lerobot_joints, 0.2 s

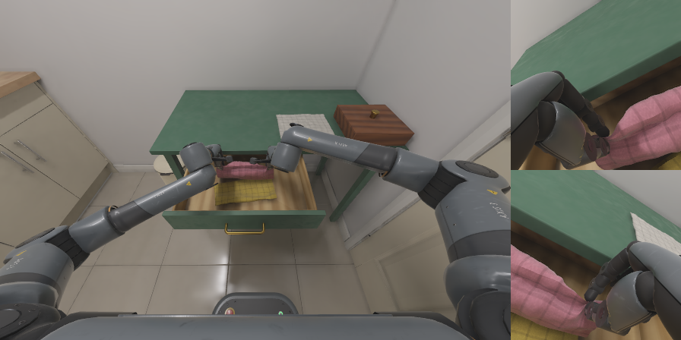R joints 61 51 -65 101 -146 65 -100, 601 -57 771, 15 12 -98, 98 -11 13, 0, tips 16 40 122, 24 55 123, 6 45 63, -14 43 56. L joints 30 48 -48 112 15 -66 73, 611 141 771, 16 -12 -98, -98 -12 -14, 0, tips 15 -31 124, 23 -46 123, 6 -45 63, -14 -43 56. Torso joints 532. Base. Head 0 49. Camera 128 0 1285, 66 0 -75, 0 -100 0
{"right_j1.pos": 60.7, "right_j2.pos": 51.1, "right_j3.pos": -65.5, "right_j4.pos": 101.1, "right_j5.pos": -145.8, "right_j6.pos": 64.8, "right_j7.pos": -99.7, "right_grip.pos": 0, "right_thumb_x.pos": 16.4, "right_thumb_y.pos": 39.7, "right_thumb_z.pos": 121.8, "right_index_x.pos": 24.2, "right_index_y.pos": 54.7, "right_index_z.pos": 123.4, "right_middle_x.pos": 5.6, "right_middle_y.pos": 44.7, "right_middle_z.pos": 63.2, "right_ring_x.pos": -13.5, "right_ring_y.pos": 42.7, "right_ring_z.pos": 56.4, "left_j1.pos": 30.0, "left_j2.pos": 48.5, "left_j3.pos": -48.0, "left_j4.pos": 111.7, "left_j5.pos": 15.2, "left_j6.pos": -66.4, "left_j7.pos": 73.0, "left_grip.pos": 0, "left_thumb_x.pos": 15.3, "left_thumb_y.pos": -31.0, "left_thumb_z.pos": 123.8, "left_index_x.pos": 23.4, "left_index_y.pos": -45.8, "left_index_z.pos": 123.2, "left_middle_x.pos": 5.6, "left_middle_y.pos": -45.0, "left_middle_z.pos": 62.8, "left_ring_x.pos": -13.5, "left_ring_y.pos": -42.5, "left_ring_z.pos": 56.3, "t1.pos": 532.4, "forward.pos": 0.0, "left.pos": 0.0, "turn_left.pos": 0.0, "pan.pos": 0.0, "tilt.pos": 48.7}

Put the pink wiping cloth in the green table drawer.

{"right_j1.pos": 59.7, "right_j2.pos": 51.4, "right_j3.pos": -66.1, "right_j4.pos": 102.8, "right_j5.pos": -147.3, "right_j6.pos": 65.2, "right_j7.pos": -98.1, "right_grip.pos": 0, "right_thumb_x.pos": 17.5, "right_thumb_y.pos": 42.3, "right_thumb_z.pos": 121.4, "right_index_x.pos": 24.2, "right_index_y.pos": 50.9, "right_index_z.pos": 122.1, "right_middle_x.pos": 5.6, "right_middle_y.pos": 44.7, "right_middle_z.pos": 63.1, "right_ring_x.pos": -13.4, "right_ring_y.pos": 42.7, "right_ring_z.pos": 56.3, "left_j1.pos": 28.2, "left_j2.pos": 48.9, "left_j3.pos": -48.8, "left_j4.pos": 112.7, "left_j5.pos": 12.7, "left_j6.pos": -65.5, "left_j7.pos": 74.5, "left_grip.pos": 0, "left_thumb_x.pos": 17.3, "left_thumb_y.pos": -40.9, "left_thumb_z.pos": 121.4, "left_index_x.pos": 22.2, "left_index_y.pos": -38.2, "left_index_z.pos": 119.7, "left_middle_x.pos": 5.6, "left_middle_y.pos": -45.0, "left_middle_z.pos": 62.7, "left_ring_x.pos": -13.3, "left_ring_y.pos": -41.9, "left_ring_z.pos": 57.0, "t1.pos": 532.8, "forward.pos": 0.0, "left.pos": 0.0, "turn_left.pos": 0.0, "pan.pos": -0.1, "tilt.pos": 48.7}
